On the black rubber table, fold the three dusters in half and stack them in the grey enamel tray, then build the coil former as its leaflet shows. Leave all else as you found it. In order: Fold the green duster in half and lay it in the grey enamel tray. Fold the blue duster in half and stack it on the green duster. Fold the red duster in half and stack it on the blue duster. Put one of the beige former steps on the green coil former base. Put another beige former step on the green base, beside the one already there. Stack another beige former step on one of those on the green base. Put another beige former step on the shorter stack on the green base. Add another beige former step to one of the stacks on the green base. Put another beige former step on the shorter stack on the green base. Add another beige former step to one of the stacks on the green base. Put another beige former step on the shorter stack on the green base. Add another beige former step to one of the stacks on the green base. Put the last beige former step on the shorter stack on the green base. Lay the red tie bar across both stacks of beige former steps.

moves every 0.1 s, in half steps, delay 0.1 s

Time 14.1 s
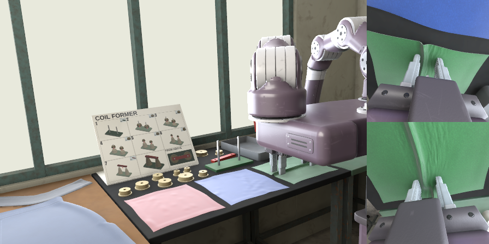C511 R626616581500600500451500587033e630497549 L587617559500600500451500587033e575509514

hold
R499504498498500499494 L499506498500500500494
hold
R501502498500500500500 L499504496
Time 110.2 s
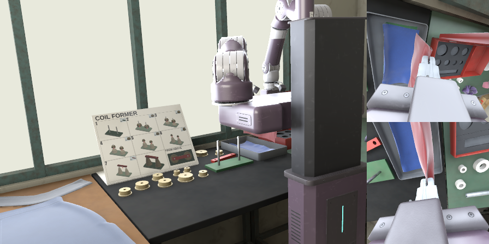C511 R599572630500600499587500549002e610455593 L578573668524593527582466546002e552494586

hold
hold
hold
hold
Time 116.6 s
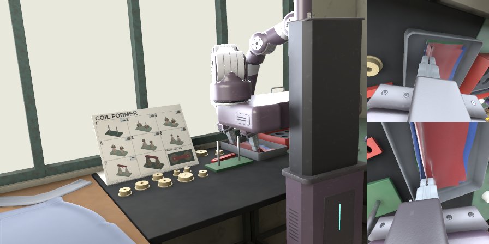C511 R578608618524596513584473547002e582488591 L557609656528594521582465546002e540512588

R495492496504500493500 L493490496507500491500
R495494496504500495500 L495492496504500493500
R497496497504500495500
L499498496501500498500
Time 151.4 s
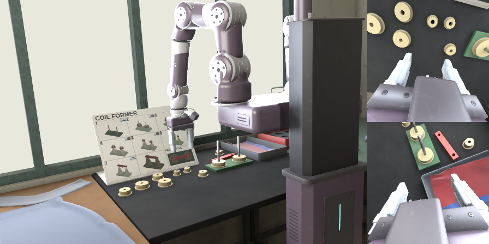C511 R588583612436574479469500595092e625471619 L491588554501600501587499548066e506464539

L437536459
L446542464
L454558470
L461574476
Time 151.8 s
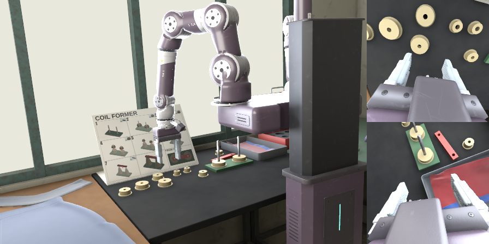C511 R588582612436574479469500595092e625471619 L479598547501600501587499548066e496473537

L477580485
L491574493
L499558498
L501542498
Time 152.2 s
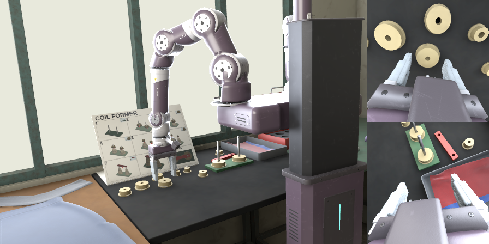C511 R588582612436574479469500595092e625471619 L476613546501600500587499549066e489487539

L501522496499500502500
L501508498
hold
hold
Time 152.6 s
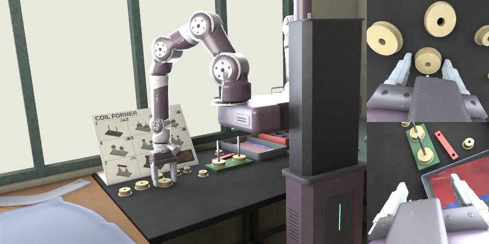C511 R588582612436574479469500595092e625471619 L476616546500600500587500549066e488490539

hold
hold
hold
L502498499
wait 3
L499498502500500500491
L499498502500500500460
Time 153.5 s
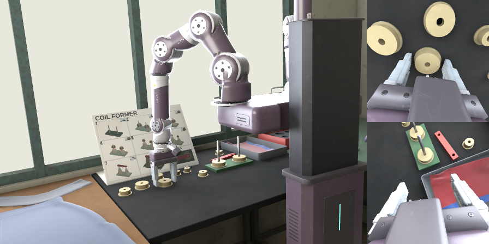C511 R588582612436574479469500595092e625471619 L476616546500600500587500549064e488490540

L499498502500500500460
L500498500500500500490
L501498498500500500490
L501498498500500500490
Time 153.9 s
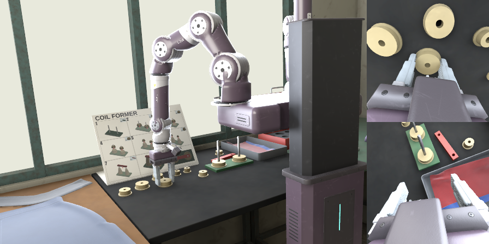C511 R588582612436574479469500595092e625471619 L476616546500600500588500548049e488490540

hold
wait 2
L501484498
L501468498501498502500
L502450499
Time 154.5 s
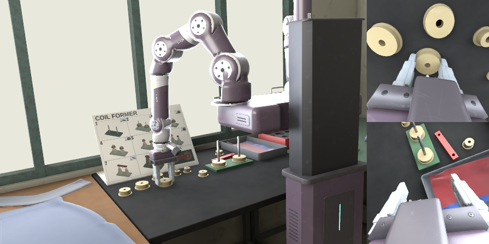C511 R588582612436574479469500595092e625471619 L476613546499600500587501549049e489487539

L504436499
L508420502
L512410508501500498500
L520416512
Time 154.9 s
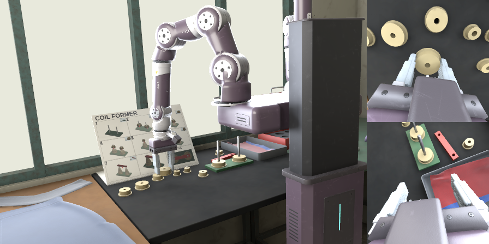C511 R588582612436574479469500595092e625471619 L477600547498600500587501549049e495473537

L527430516
L534452520
L540468526
L551476533
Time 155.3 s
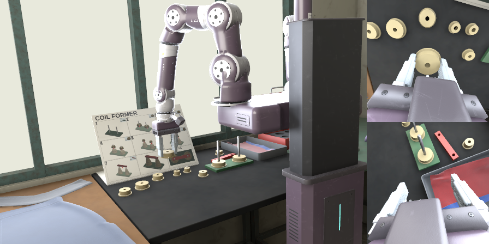C511 R588582612436574479469500595092e625471619 L482587551499600500587501549049e504463537

L562478538
L570480545
L577484551
L580486554
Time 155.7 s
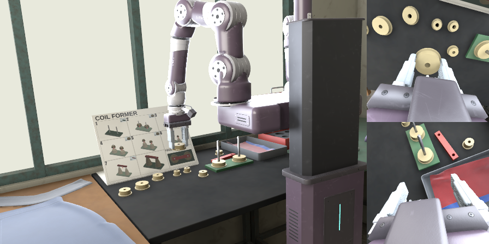C511 R588582612436574479469500595092e625471619 L497582561498600500587502549049e513459541

L584488555
L585492553
L583494553
L579498550
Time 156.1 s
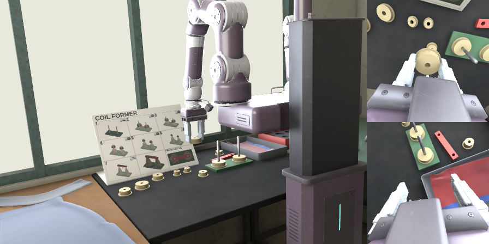C511 R588583612436574479469500595092e625471619 L511581571498600500587502549049e524459547

L574500548
L567506542501500496500
L562512538
L548514530
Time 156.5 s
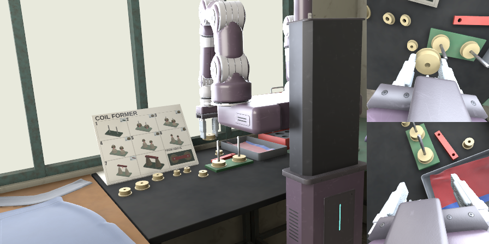C511 R588583612436574479469500595092e625471619 L525581580498600499587502550049e532461553

L534510520
L518504509
hold
hold
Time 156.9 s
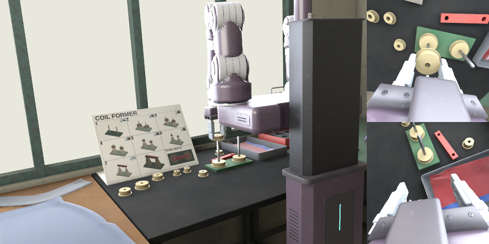C511 R588583612436574479469500595092e625471619 L531583584499600500587501549049e534462555

hold
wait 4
L499500498
hold
L499502498
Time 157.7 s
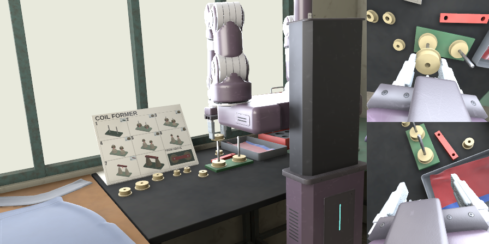C511 R588583612436574479469500595092e625471619 L531584584499600500587501549049e534462555

L499504498
L499504498
L499504498
L499504498
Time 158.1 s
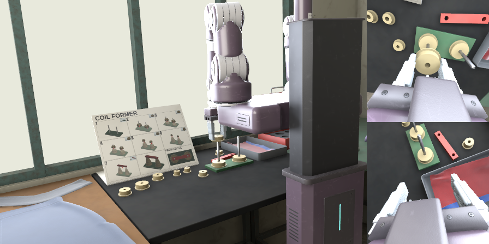C511 R588583612436574479469500595092e625471619 L531584584499600500587501549049e534463556

L501506498
L501506498
L501508498
L499510498
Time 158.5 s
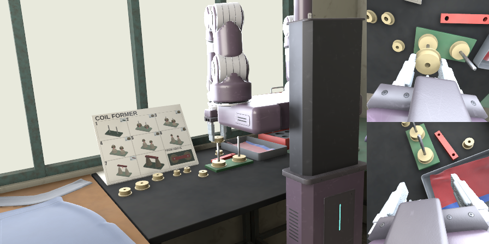C511 R588582612436574479469500595092e625471619 L531586584499600500587501549049e534465557

Re499500502 L499510498e498512499
L499510498
L501510498
L501510498
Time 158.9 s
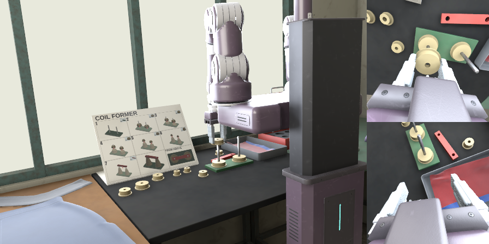C511 R588582612436574479469500595092e625471619 L531589584499600500587501549049e534467557

L501510498
L499510498
L499510498
L499510498
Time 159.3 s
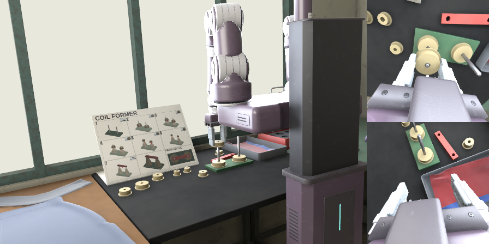C511 R588583612436574479469500595092e625471619 L531591584499600500587501549049e534469559

L501510498
L501510498
L501510498
L499510498
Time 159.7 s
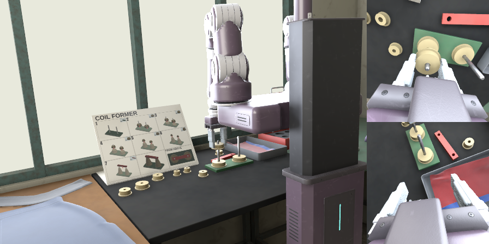C511 R588583612436574479469500595092e625471619 L531593584499600500587501549049e534471560

L499510498
L499510498
L500508500
L501508498
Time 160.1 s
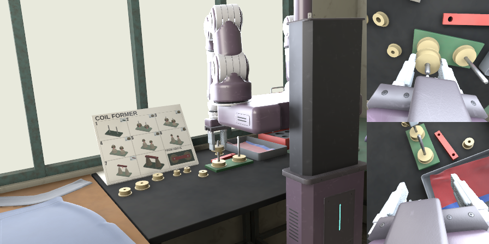C511 R588583612436574479469500595092e625471619 L531596584499600500587501549049e533473561

L501510498
L499512498
L498510499
L499510498
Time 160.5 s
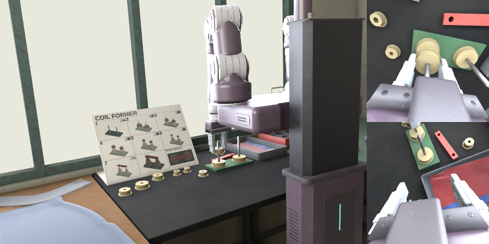C511 R588583612436574479469500595092e625471619 L531598584499600500587501549049e533475562

L501510498
L501510498
L501510498
L499510498
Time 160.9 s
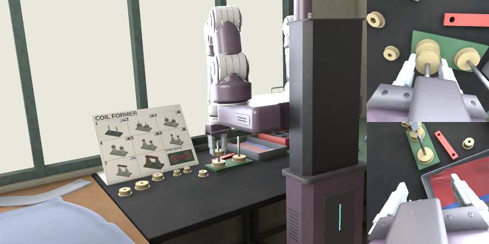C511 R588583612436574479469500595092e625471619 L531601584499600500587501549049e533477563

L498510499
L498510499
L501510498
L501510498
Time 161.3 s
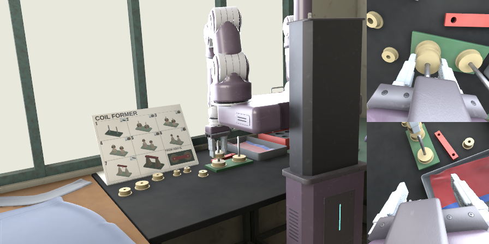C511 R588582612436574479469500595092e625471619 L531603584499600500587501549049e533479565

L500510500
L498508499
L498508499
L500508500
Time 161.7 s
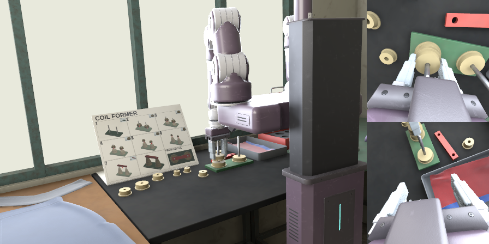C511 R588582612436574479469500595092e625471619 L531605584499600500587501549049e533481566

hold
hold
hold
L498498499502502499510
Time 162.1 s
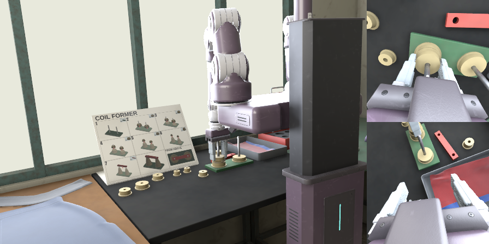C511 R588583612436574479469500595092e625471619 L531607584499600500587501549049e533482566

L498498499502502499516
hold
hold
L501496496
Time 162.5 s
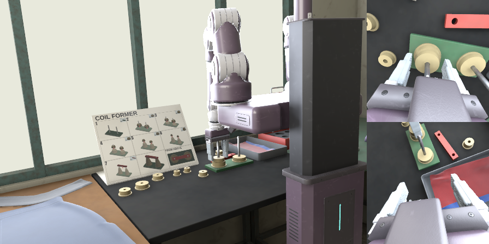C511 R588583612436574479469500595092e625471619 L531606584500600501587500549065e533481566

L501494496
hold
hold
hold
L499480498
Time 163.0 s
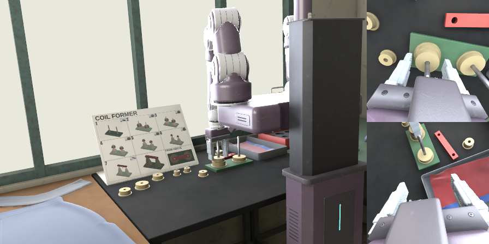C511 R588583612436574479469500595092e625471619 L531606584500600501587500549065e533481565

L501458498498498499500
L501434498
L501422496
L499422496
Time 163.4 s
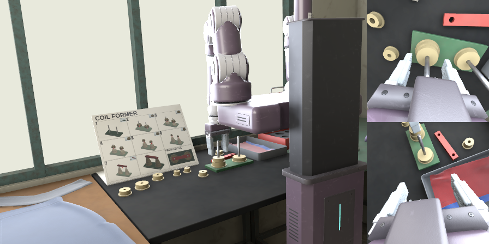C511 R588583612436574479469500595092e625471619 L531596584500600500587500549065e533471560

L495432495500502500500
L474448482
L447466466498500499503
L426482454
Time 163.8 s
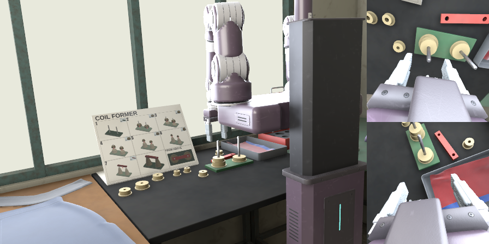C511 R588583612436574479469500595092e625471619 L526583581500600501587499549068e531461553

L416492451
L412500450
L413504448
L411506448
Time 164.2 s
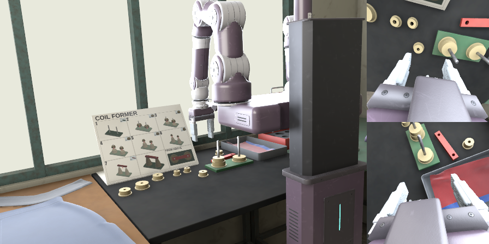C511 R588582612436574479469500595092e625471619 L511582573501600500587499549068e520460547

L411508448
L408510449
Re499500502 L409512447e448518473
L410516450e448522473
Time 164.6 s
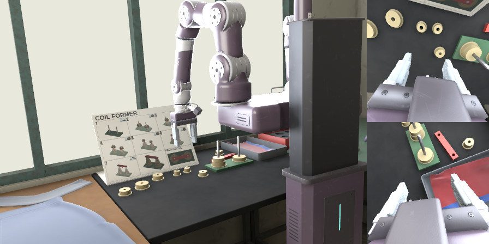C511 R588582612436574479469500595092e625471619 L493584563502600501587498549068e508462542

L412518450
L416518453
L419520454
L425524456
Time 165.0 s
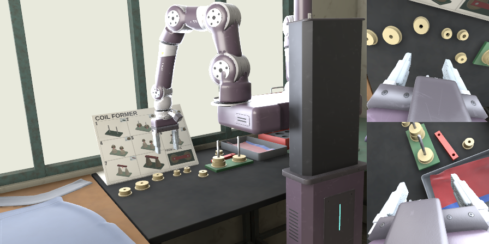C511 R588582612436574479469500595092e625471619 L474588553502600501587498549068e497467537

L430526459
L437528465
L445534468
L452552472
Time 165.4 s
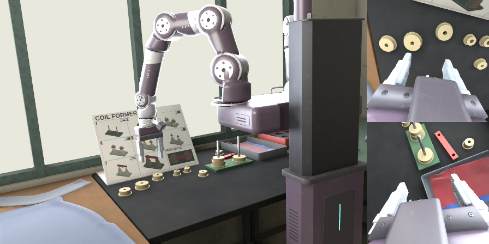C511 R588582612436574479469500595092e625471619 L462593546502600501587498549068e488474533

L459570476
L475578485
L490576493
L499560498
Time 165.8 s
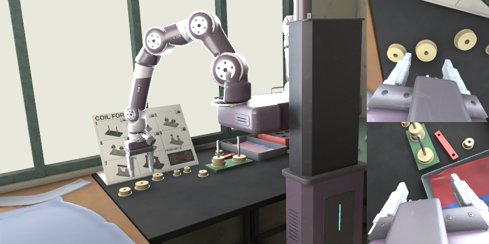C511 R588582612436574479469500595092e625471619 L455608543502600500587498549068e480488533

L503542497
L502522499
L502508499499500502500
hold
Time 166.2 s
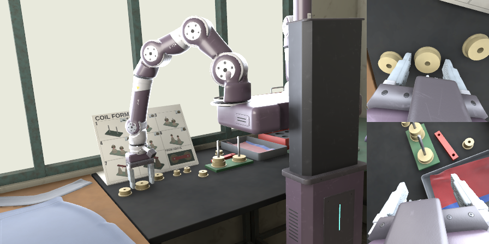C511 R588582612436574479469500595092e625471619 L455616542501600500587499549068e478493533

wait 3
L502498499
hold
hold
L502498499
hold
hold
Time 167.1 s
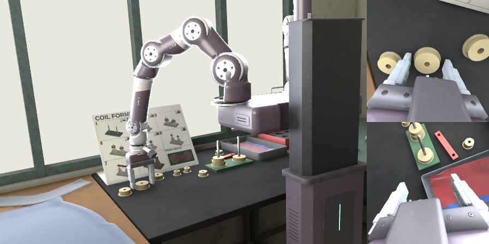C511 R588582612436574479469500595092e625471619 L455616542501600500587499549068e479493534

L500498500500500500490
L499500502500500500460
L499500502500500500460
L500500500500500500490
L500500500502500501490
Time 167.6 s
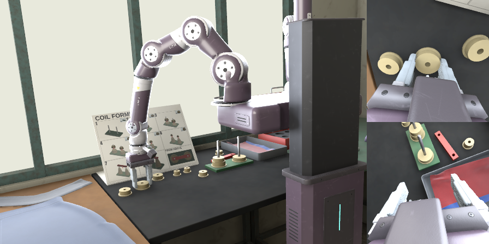C511 R588582612436574479469500595092e625471619 L455615543501600500587499549049e479493534

L500500500502500501490
hold
hold
hold
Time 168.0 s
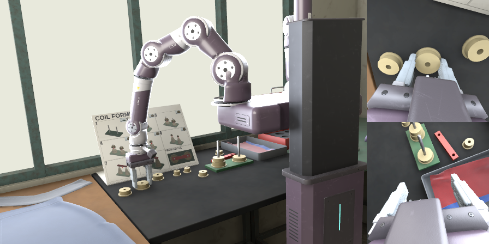C511 R588582612436574479469500595092e625471619 L455616543501600500587499549049e479493534

L501486498
L501470498
L501452498499500502500
L504438499
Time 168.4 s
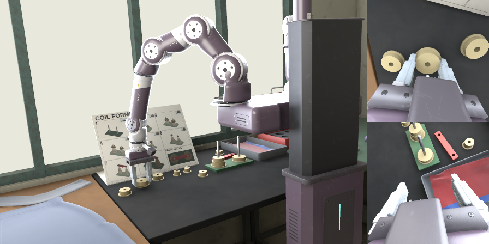C511 R588582612436574479469500595092e625471619 L454610543500600500587500549049e480488533

L510424503
L517416505
L524420509
L534432512
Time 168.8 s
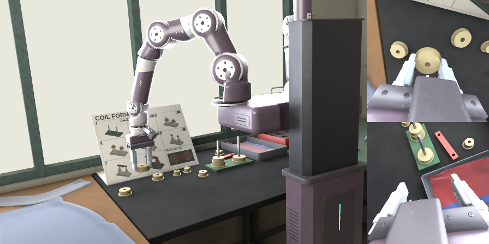C511 R588582612436574479469500595092e625471619 L457594544499600500587501549049e487474532

L539452515
L545468519
L552478523
L559480527
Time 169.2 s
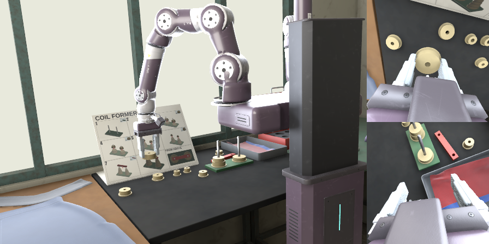C511 R588582612436574479469500595092e625471619 L466587548499600500587501549049e494467534

L568480532
L573482535
L577484536e549484516
L580486540
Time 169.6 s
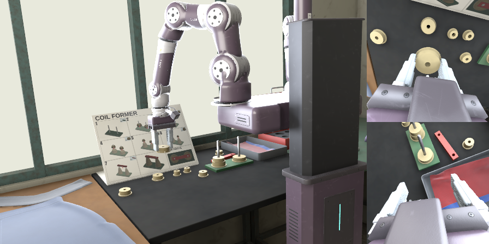C511 R588583612436574479469500595092e625471619 L480583555499600499587501549049e504462537

L584488541
L584488541
L584492543
L584494543
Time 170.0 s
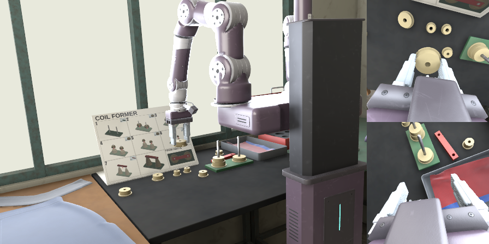C511 R588582612436574479469500595092e625471619 L499581565498600499587502549049e515460542

L582496540
L578496539
L574498538
L573498537
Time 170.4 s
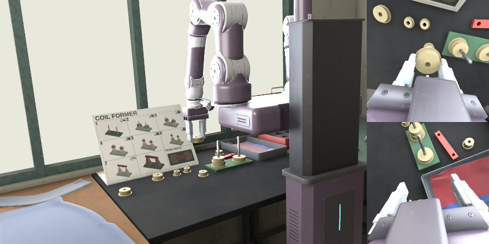C511 R588582612436574479469500595092e625471619 L512580572498600499587502549049e524459546

L572500539
L571500541503500497500
L571498541
L571498541501500496500
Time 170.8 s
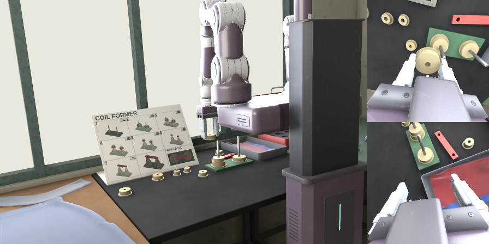C511 R588583612436574479469500595092e625471619 L527580581498600500587501549049e532460551

L571498541
L570500541
L570500539
L571500537
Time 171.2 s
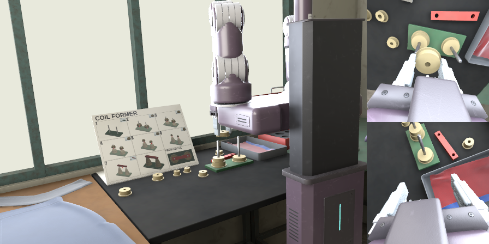C511 R588583612436574479469500595092e625471619 L541581589499600500587501549049e540462556

L567504536
L560510532
L547512524
L533510516
